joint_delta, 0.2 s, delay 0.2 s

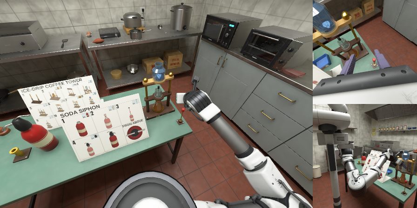R joints 99 72 -79 134 -128 68 39, 705 -213 1047, 80 -8 -60, -10 -99 0, 56. Torso joints 683. Base. Head -7 46. Camera 250 -10 1476, 69 -8 -72, -12 -99 0

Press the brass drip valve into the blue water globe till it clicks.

R555437389522356504554500 T499 B500500500 E499500
